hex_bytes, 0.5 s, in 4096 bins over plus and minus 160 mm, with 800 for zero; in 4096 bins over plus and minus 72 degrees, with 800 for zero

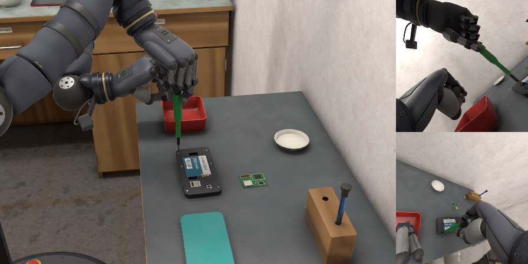R -41 470 822, 0 100 -8, 91 -4 -42, 2, tips 15 35 124, 16 59 125, 6 45 63, -10 43 56, -22 42 50. L -40 527 937, 85 49 19, -51 86 6, 0, tips 21 -44 80, 18 -48 125, 6 -43 74, -10 -40 67, -22 -39 60. Base. Camera 1489, 0 56 83, 100 1 0

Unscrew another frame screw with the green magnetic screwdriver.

80F8048027BF81F4AFFFF80E7F880A800800800800800800800800800800800800800800800800800800FFF800800800800800800800800800800800800800800800800800800
